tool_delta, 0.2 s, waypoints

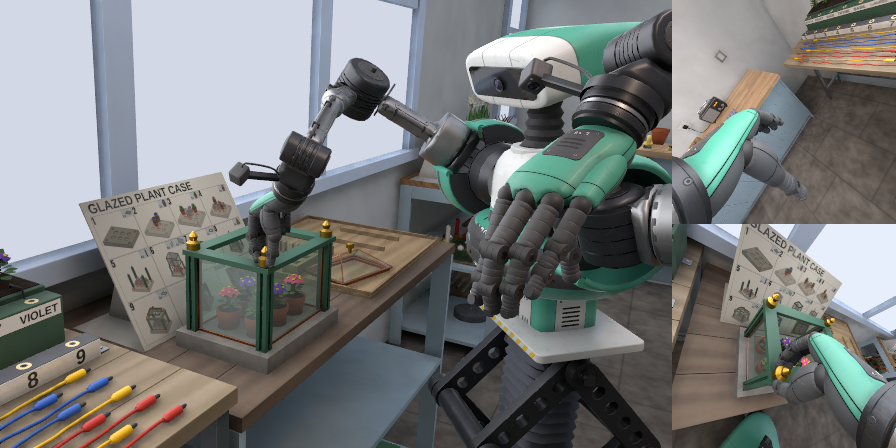R -106 341 1010, 1 100 0, -53 0 85, 18, tips 15 30 124, 24 63 125, 6 64 125, -10 42 56, -22 42 51. L 174 178 492, 1 100 -1, 82 0 58, 96, tips 15 12 123, 21 -106 124, 4 -106 125, -13 -107 122, -28 -104 102. Base. Camera 550, 1 26 96, 100 -5 0

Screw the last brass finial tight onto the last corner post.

R500500497500500482502t500499500i500500500m500500500r500500500l501499501 L500501500 B500500500
